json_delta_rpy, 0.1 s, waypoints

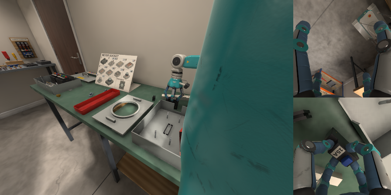R 240 -602 65, -1 12 -99, 99 12 1, 43, tips 0 -27 122, 17 0 123, 0 29 122, -16 0 123. L 493 218 447, 0 0 -100, 0 -100 0, 126, tips 0 73 123, 73 0 123, 0 -73 123, -73 0 123. Base. Head -60 30. Camera 121 -78 367, 43 -75 -50, -87 -50 0

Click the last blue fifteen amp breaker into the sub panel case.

{"right": {"position": {"x": 0.0, "y": 0.0, "z": 20.0}, "rotation": {"roll": 0.0, "pitch": 0.0, "yaw": 0.7}, "grip": 0.21, "thumb": {"thumb_x": 0.0, "thumb_y": 39.0, "thumb_z": -29.8}, "index": {"index_x": -45.9, "index_y": 0.0, "index_z": -53.7}, "middle": {"middle_x": 0.0, "middle_y": -49.8, "middle_z": -46.5}, "ring": {"ring_x": 44.8, "ring_y": 0.0, "ring_z": -55.9}}, "left": {"position": {"x": 0.7, "y": 0.5, "z": -0.6}}, "base": {"forward": -0.5, "left": 0.0, "turn_left": 0.0}, "head": {"pan": 0.8, "tilt": -0.1}}
